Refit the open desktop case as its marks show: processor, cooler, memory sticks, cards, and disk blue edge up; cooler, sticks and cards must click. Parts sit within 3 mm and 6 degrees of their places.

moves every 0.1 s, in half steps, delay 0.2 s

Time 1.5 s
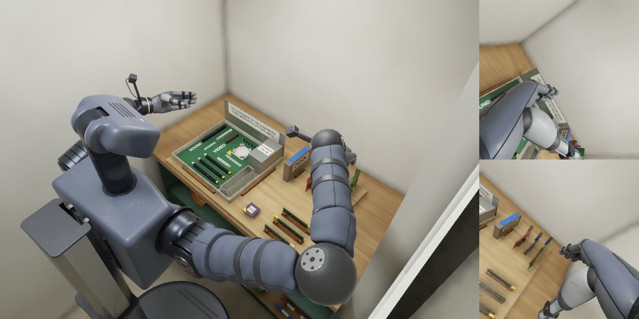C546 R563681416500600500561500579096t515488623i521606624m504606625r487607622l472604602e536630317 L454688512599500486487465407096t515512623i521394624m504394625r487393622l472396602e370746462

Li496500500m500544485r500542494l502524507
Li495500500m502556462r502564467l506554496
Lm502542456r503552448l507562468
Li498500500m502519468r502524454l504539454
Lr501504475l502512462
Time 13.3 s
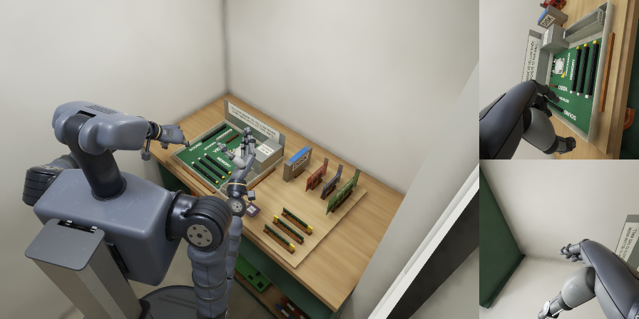C546 R500687453458432560579505561096t515488623i521606624m504606625r487607622l472604602e478755341 L443737499496588547400500493045t515495624i515412625m506456574r490460566l478461560e352724465

B485501421
B484501419
R502500499 B484501417
B484501417
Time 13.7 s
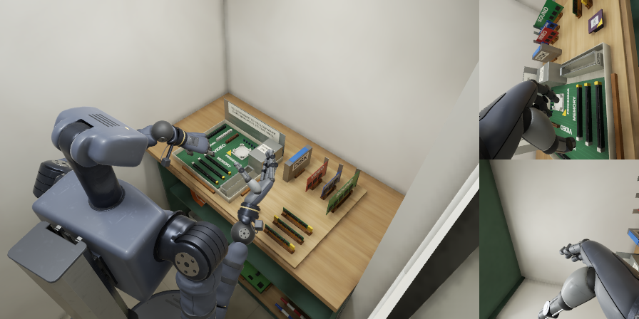C546 R515687427473432568591505542096t515488623i521606624m504606625r487607622l472604602e468755322 L470737485507588546401500516045t515495624i515412625m506456574r490460566l478461560e374724473

B484501418
L500500500 B484501420
B485501423
B486501427
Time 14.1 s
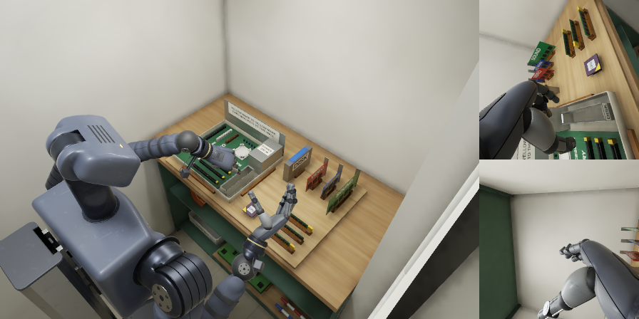C546 R524687396490432572598505518096t515488623i521606624m504606625r487607622l472604602e452755306 L494737463518588543408499539045t515495624i515412625m506456574r490460566l478461560e398724475

B487501432
B488501438
R499498502 B490501446
B491501453
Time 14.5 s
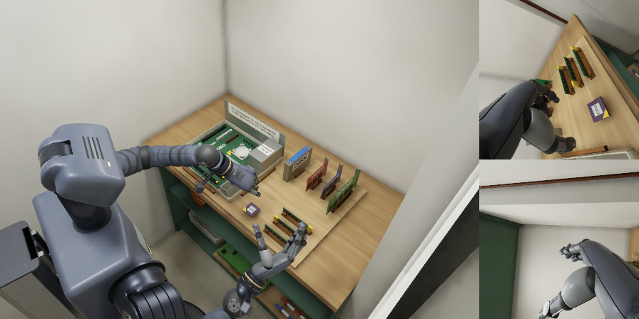C546 R526687368506432573600505497096t515488623i521606624m504606625r487607622l472604602e437755296 L511737440527588538419499558045t515495624i515412625m506456574r490460566l478461560e418724473

L499500502 B492501461
R499500502 B494501469
R499500502 L498500501 B496501478
B498501487
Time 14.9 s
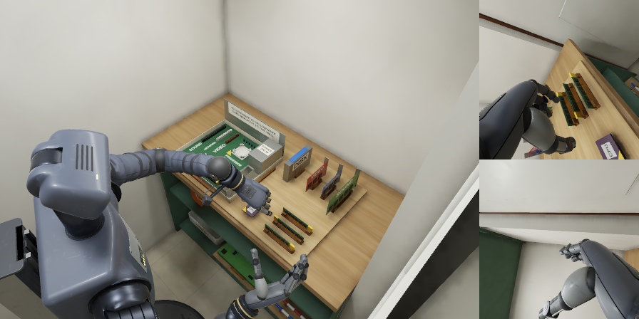C546 R523687351515432571599505484096t515488623i521606624m504606625r487607622l472604602e427755291 L518736424532588534427499569045t515495624i515412625m506456574r490460566l478461560e430724469

R501500504 L499500504
hold
hold
hold
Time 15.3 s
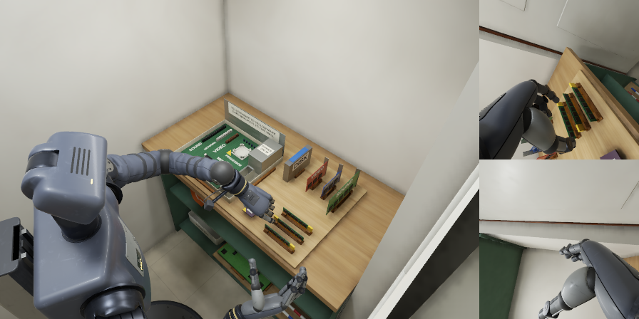C546 R523687347518432571598505480096t515488623i521606624m504606625r487607622l472604602e425755291 L520736421533588533429500571045t515495624i515412625m506456574r490460566l478461560e432724469

hold
L489516518t500499500i500501500 B500500500
L476532539
L466544553499500498500
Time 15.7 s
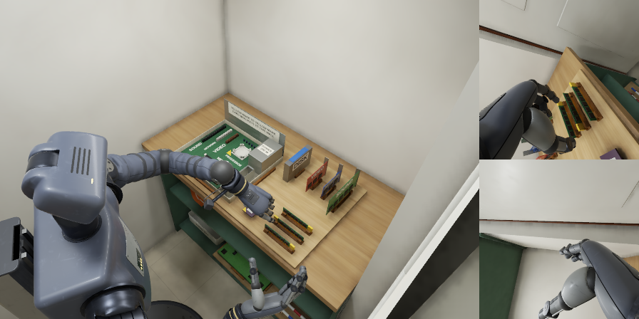C546 R523687347518432571598505480096t515488623i521606624m504606625r487607622l472604602e425755291 L519738422533588533430499571045t515495624i515412625m506456574r490460566l478461560e430724469

L463550559t500499500
L462552561499498498500
L465548557
L472538547498500500500
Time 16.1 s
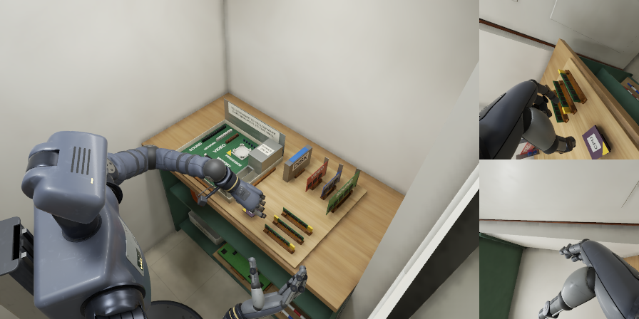C546 R523687347518432571598505480096t515488623i521606624m504606625r487607622l472604602e425755291 L511748434534588533429501571044t515494624i515413625m506456574r490460566l478461560e413724475

L479528534498500500500
L489516518
hold
hold
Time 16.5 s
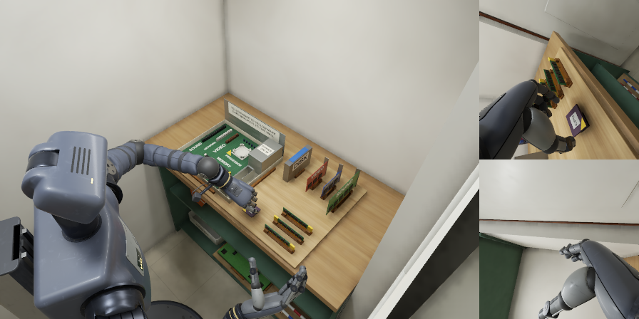C546 R522687347518432571598505480096t515488623i521606624m504606625r487607622l472604602e425755291 L507754442534588532429502570044t515494624i515413625m506456574r490460566l478461560e403722478

hold
L507516504
L515530508
L517536508500502500500
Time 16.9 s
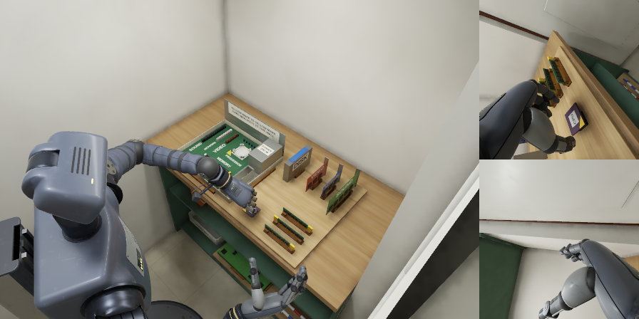C546 R523687347518432571598505480096t515488623i521606624m504606625r487607622l472604602e425755291 L507755442534588532429502570044t515494624i515413625m506456574r490460566l478461560e404722478

L515532506
L508530502
L502524500
L500514500
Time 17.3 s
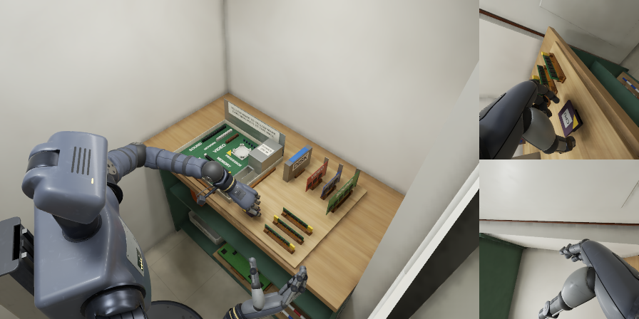C546 R523687347518432571598505480096t515488623i521606624m504606625r487607622l472604602e425755291 L510763443535588531430502571044t515494624i515413625m506456574r490460566l478461560e405724476

L500504500
hold
Lt500497500i500505500
Lt500496500i500506500
Lt500496500i500506500
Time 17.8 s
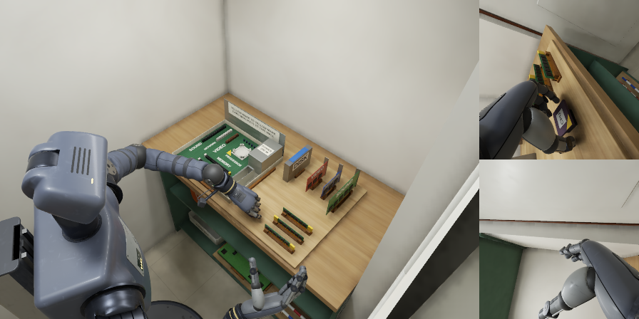C546 R523687347518432571598505480096t515488623i521606624m504606625r487607622l472604602e425755291 L510764443535588532430502571044t515493624i515413625m506456574r490460566l478461560e405725476

Lt500496500i500506500
Lt500496500i500505500
Lt500496500i500505500
Lt500497500i500505500
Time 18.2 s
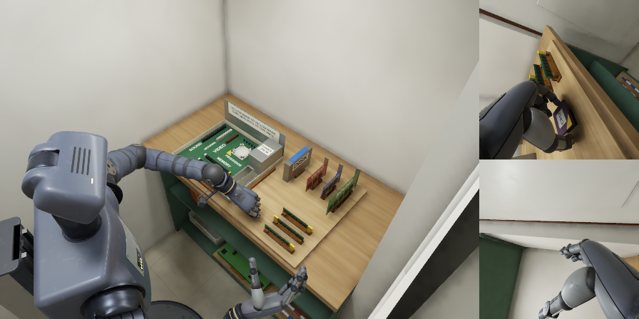C546 R523687347518432571598505480096t515488623i521606624m504606625r487607622l472604602e425755291 L510764443535588531430502571035t515489624i515421625m506456574r490460566l478461560e405725476

Lt500496500
Lt500500499i499500500
Lt500495500i500504500m500500499r500500499l501500499
Lt501490499i501509499m500500497r500500497l501500497
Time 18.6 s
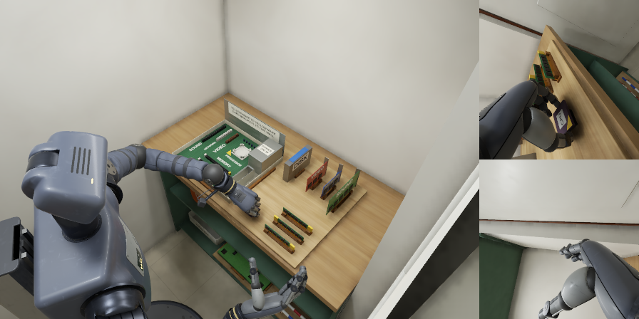C546 R523687347518432571598505480096t515488623i521606624m504606625r487607622l472604602e425755291 L510764443535588531430502571031t515486624i515424625m506456574r490460566l478461560e405725476

Lt501487499i502513498
Lm500500497r500500497
Lt500486498i501514497m500500497r500500497l501500497
Lm500500497
Li501513498m500500497r500500497
